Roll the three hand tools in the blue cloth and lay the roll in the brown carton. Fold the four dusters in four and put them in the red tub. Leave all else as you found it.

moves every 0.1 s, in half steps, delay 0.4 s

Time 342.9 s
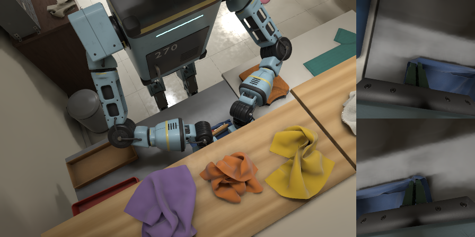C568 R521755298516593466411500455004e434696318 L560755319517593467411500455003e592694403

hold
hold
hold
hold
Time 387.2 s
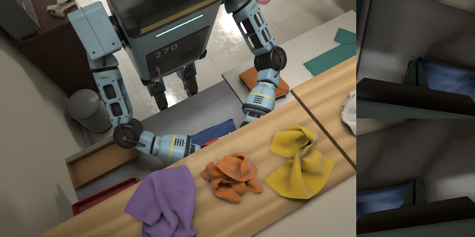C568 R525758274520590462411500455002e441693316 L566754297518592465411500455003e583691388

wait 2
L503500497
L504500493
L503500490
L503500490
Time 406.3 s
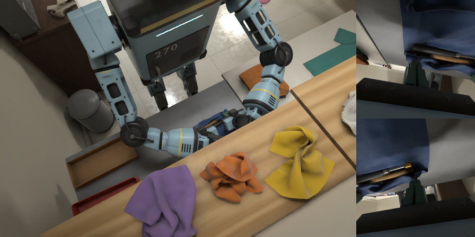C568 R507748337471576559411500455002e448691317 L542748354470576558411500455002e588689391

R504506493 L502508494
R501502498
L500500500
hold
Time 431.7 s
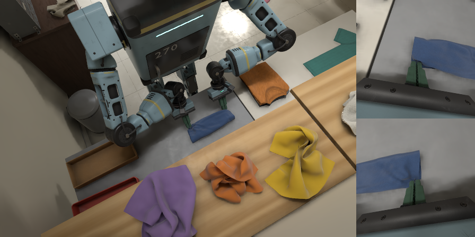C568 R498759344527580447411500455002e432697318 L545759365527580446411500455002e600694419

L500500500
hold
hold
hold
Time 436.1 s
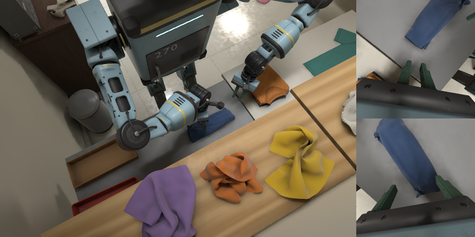C568 R515745347508599492514491401095e453668305 L558744373476593473420497560022e620654432

R518504497503482505500 L507500495500518503500e500502497
hold
L500500500
hold
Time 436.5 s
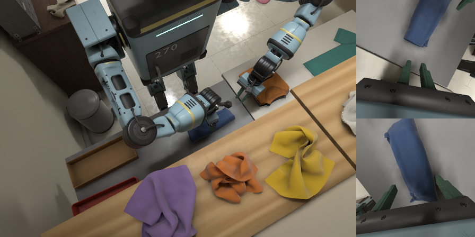C568 R521746346502600499538498408095e459666307 L562744371469593480435494576022e621652432

R500500500500500500496 L500500500500500500540
R501506498 L500500500500500500540
R501512498 L500500500500500500540
R501514498500500500496 L500500500500500500535
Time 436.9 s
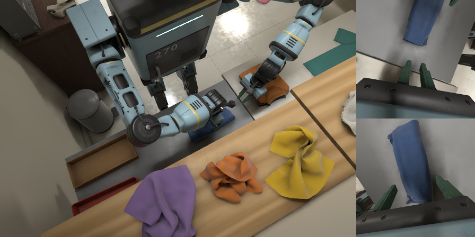C568 R524747346500600500546500411095e461666308 L562744370466592483441493581022e621653432

R503514497
R503514497500502500496
R503514497
R503514497
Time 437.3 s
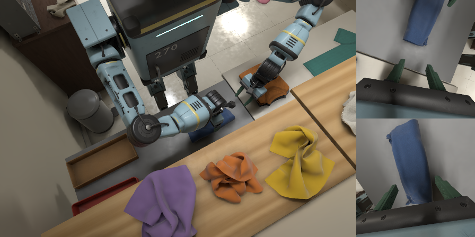C568 R524748346500600500546500411091e461666308 L563744370466592483441493581059e621653432

R503512497
hold
R500502500
hold
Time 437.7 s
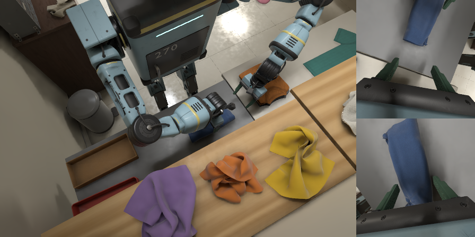C568 R524751345500600501545501411083e461668309 L563744370466592483441493581080e621653432

hold
hold
R500504500
R500508500
R500510500
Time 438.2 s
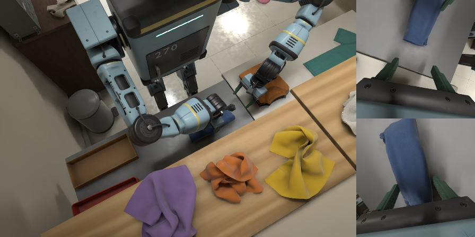C568 R525753345500600501545501411083e462669309 L563744370466592483441493581080e621653432

R500508500
R500508500
R500510500
R500510500
R500510500
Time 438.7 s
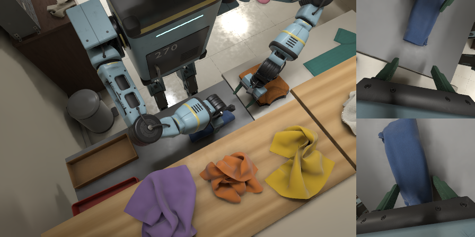C568 R525754345500600501545501411083e462670310 L563744370466592483441493581080e621653432

R500510500
R500510500
R500508500
R501508498
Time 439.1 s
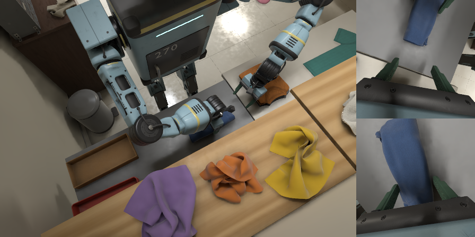C568 R525756345500600501545501411083e462671310 L563744370466592483441493581080e621653432

R501508498
R500508500
R500506500
hold
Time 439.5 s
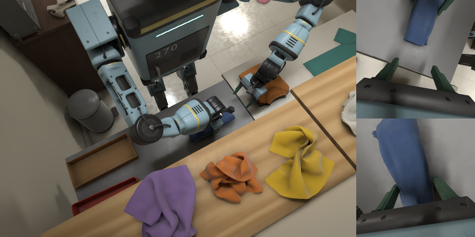C568 R525758345500600501545501411083e462673311 L563744370466592483441493581080e621653432

hold
hold
R500500500500500500497
R498500499500498500496
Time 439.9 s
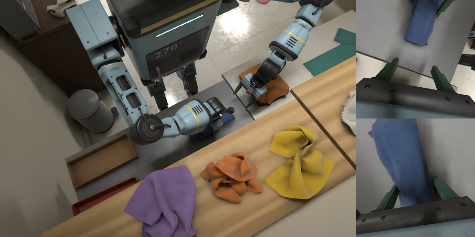C568 R525760344500600501545501411083e462673311 L563744370466592483441493581080e620653432

R498500499500500500497
R500500500
R500500500498500499497
hold
R500500500500500500497
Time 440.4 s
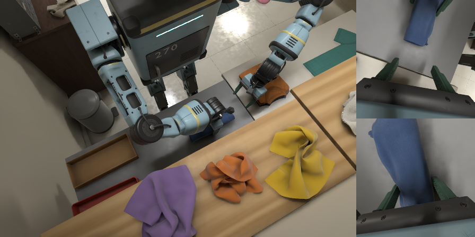C568 R525760344500600501546501411077e462673311 L563744370466592483441493581080e620653432

hold
R500500500500500500497
hold
R500500500500500500497
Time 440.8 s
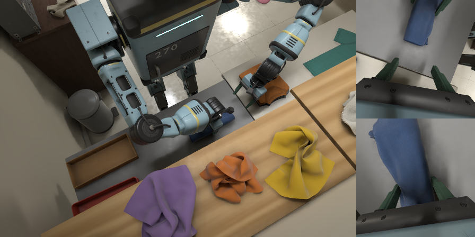C568 R525760344500600500545500411074e462673311 L563744370466592483441493581080e621653432

hold
R500500500500500500497
hold
R500500500500500500497
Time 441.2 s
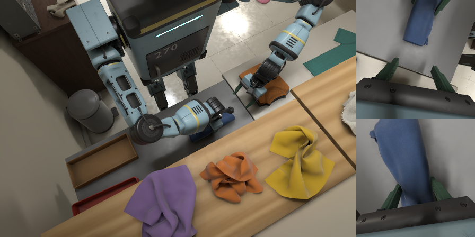C568 R525760344500600500545500411068e462673311 L563744370466592483441493581080e621653432

hold
R500502500500500500497
hold
hold
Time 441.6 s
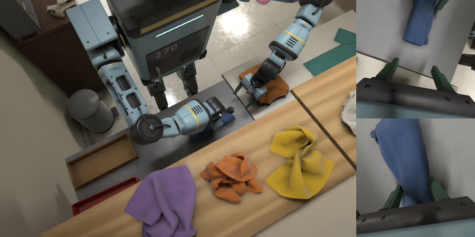C568 R525760344500600500545500411060e462673311 L563744370466592483441493581080e621653432

hold
hold
hold
hold
hold
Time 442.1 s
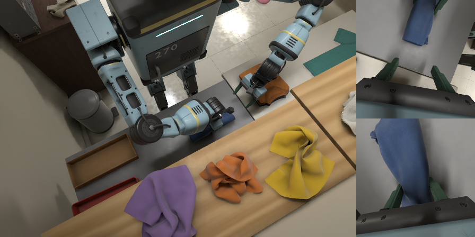C568 R525760344500600500545500411059e462673311 L563744370466592483441493581080e620653432

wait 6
R500502500500500500497
hold
R500500500500500500497
hold
hold
hold
R500498500
R500496500
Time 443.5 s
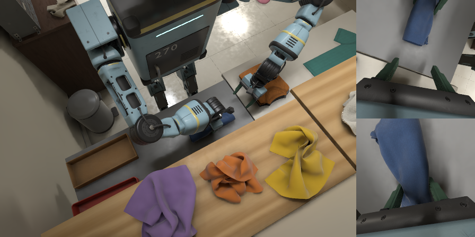C568 R525760345500600501545500411058e462673311 L563744370466592483441493581080e620653432

R500496500
R500496500
R500496500
R501496498500500500497
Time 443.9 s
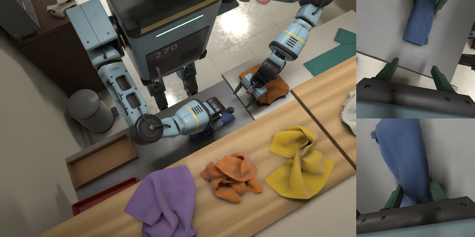C568 R525760345500600501545500411058e462673311 L563744370466592483441493581080e621653432

R501496498
R500496500500500500497
R500496500
R500498500500500500497
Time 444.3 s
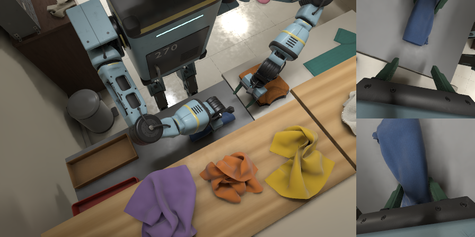C568 R525759345500600500545500411057e461673311 L563744370466592483441493581080e621653432

R500498500
R500498500499500502497
R501496498
R500496500500500500497
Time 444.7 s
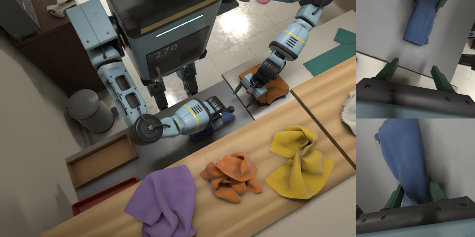C568 R525757345500600501545500411056e461672311 L563744370466592483441493581080e621653432

R500496500
R500496500500500500497
R500496500
R500496500500500500497
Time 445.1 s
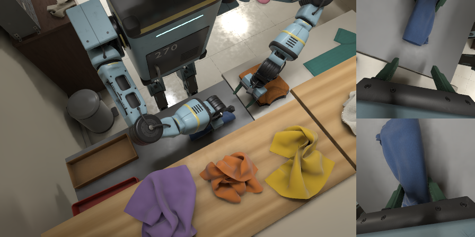C568 R525757345500600500545500411054e462672311 L563744370466592483441493581080e620653432

R500496500
R500496500500500500497
R502496501
R502496501500500500497
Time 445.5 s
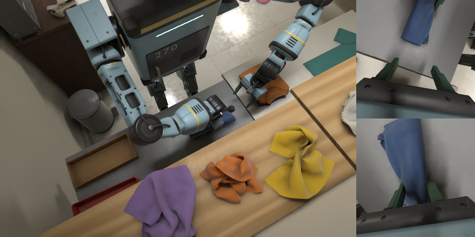C568 R525756344500600500545500411048e462671310 L563744370466592483441493581080e620653432

R500496500
R500496500500500500497
R500496500
R500496500500500500497
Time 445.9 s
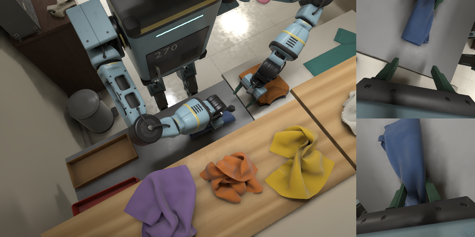C568 R525755344500600500545500411042e461671310 L563744370466592483441493581080e621653432

R500498500
R500500500500500500497
hold
R500500500500500500497
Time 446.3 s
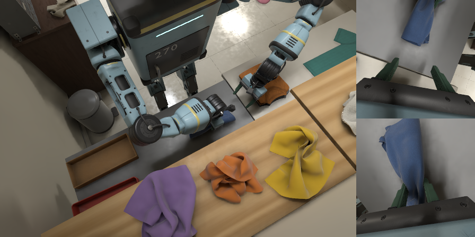C568 R525754344500600500545500411036e461670310 L563744370466592483441493581080e621653432

hold
R500500500500500500497
hold
R500500500500500500497
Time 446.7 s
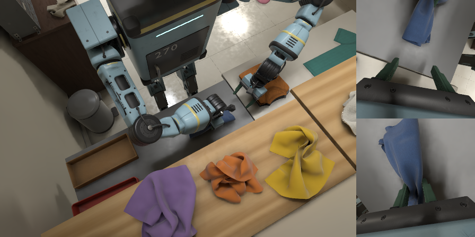C568 R525754344500600500545500411030e461670310 L563744370466592483441493581080e621653432

hold
R500500500500500500497
hold
R499500502500500500497
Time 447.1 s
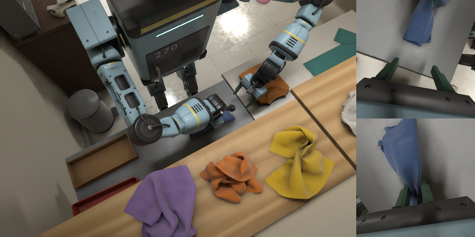C568 R525754344500600500545500411025e461670310 L563744370466592483441493581080e621653432

hold
R500502500
hold
hold
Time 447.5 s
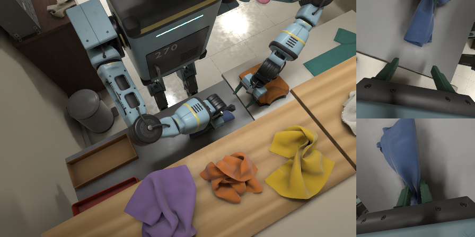C568 R525754344500600500545500411021e461670310 L563744370466592483441493581080e621653432

hold
hold
hold
hold
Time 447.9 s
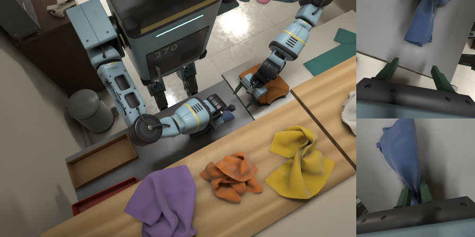C568 R525754344500600500545500411021e461670310 L563744370466592483441493581080e620653432

hold
hold
hold
R500500500500500500496
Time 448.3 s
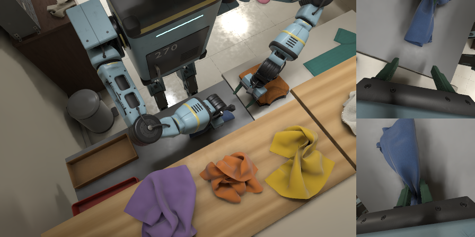C568 R525754344500600500545500411021e461670310 L563744370466592483441493581080e620653432

hold
R500500500500500500505
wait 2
R500498500
R500494500
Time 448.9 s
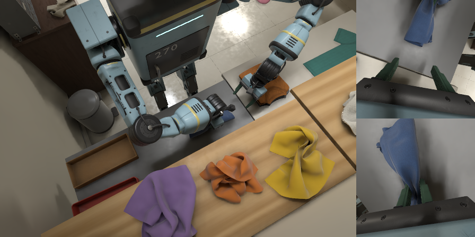C568 R525754344500600500545500411021e461670310 L563744370466592483441493581080e620653432

R500492500e503490497
R500492500e503490497
R500494500e500494497
R500494500
R500492500
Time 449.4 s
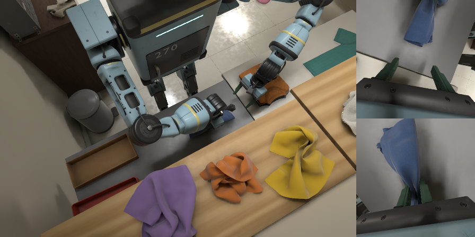C568 R525753344500600500545500411020e461670310 L563744370466592483441493581080e621653432

R500492500
R500494500
R500492500
R500492500
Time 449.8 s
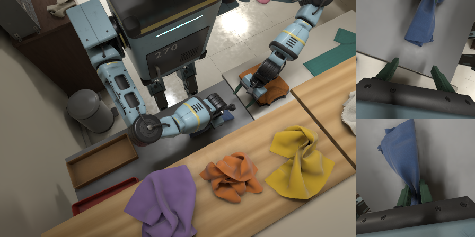C568 R525752344500600500545500411020e462669309 L563744370466592483441493581080e621653432

R500492500
R500494500
R501492498
R500492500
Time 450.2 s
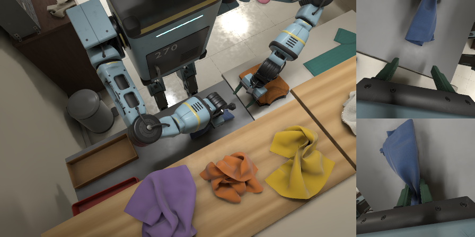C568 R525750345500600500545500411020e462668309 L563744370466592483441493581080e621653432

R500492500
R500494500
R500494500
R499492502
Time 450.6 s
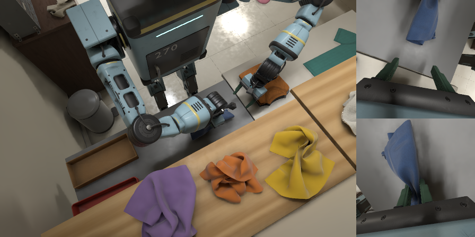C568 R525748344500600500545500411020e462667308 L563744370466592483441493581080e621653432

R500492500
R500492500
R500494500
R500494500
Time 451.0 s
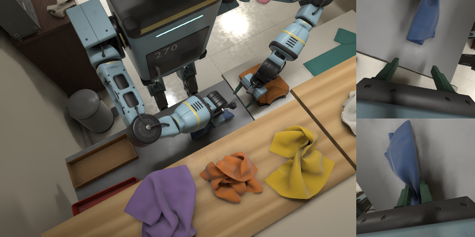C568 R525747344500600500545500411020e461666308 L563744370466592483441493581080e621653432

R500492500
R500492500
R500492500
R500492500
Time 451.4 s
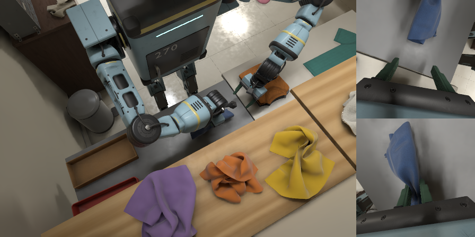C568 R525746344500600500545500411020e461666308 L563744370466592483441493581080e621653432

R500492500
R500492500
R500494500
R500496500
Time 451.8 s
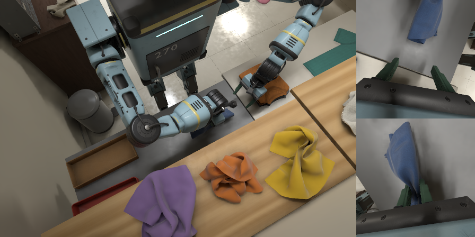C568 R525744345500600500545500411020e461665307 L563744370466592483441493581080e621653432

hold
hold
hold
hold
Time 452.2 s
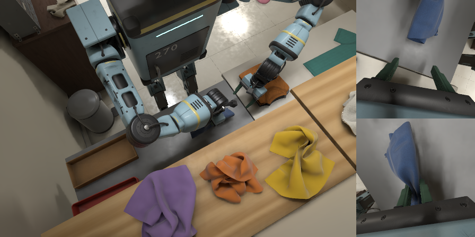C568 R525743344500600500545500411020e461664307 L563744370466592483441493581080e621653432

hold
hold
hold
hold
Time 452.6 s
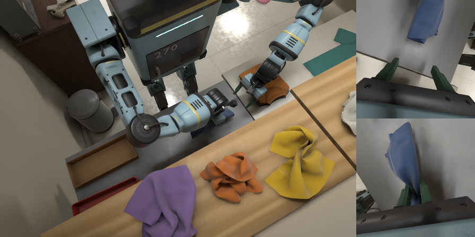C568 R525743344500600500545500411020e461664307 L563744370466592483441493581080e621653432

hold
hold
hold
R500500500500500500505
hold
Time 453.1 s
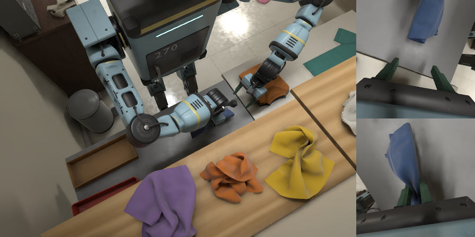C568 R525743344500600500545500411020e461664307 L563744370466592483441493581080e621653432

R500502500500500500497
hold
R500500500500500500497
hold
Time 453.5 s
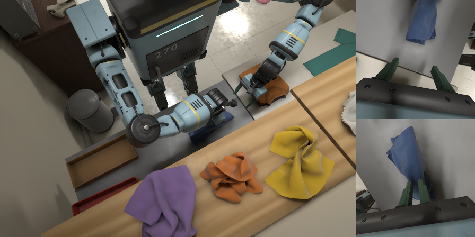C568 R525743345500600500545500411015e461664307 L563744370466592483441493581080e621653432

hold
R478500486503500497540
R455502476502500494540
R445502472504500493540e434490473
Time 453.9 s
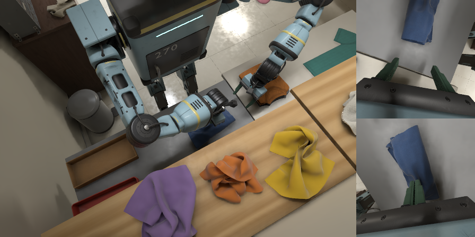C568 R525743344500600500545500411001e461664307 L563744370466592483441493581080e621653432

R445502472504500493540
R448502472502500494540
R447504473504500495540
R448502472505500494534
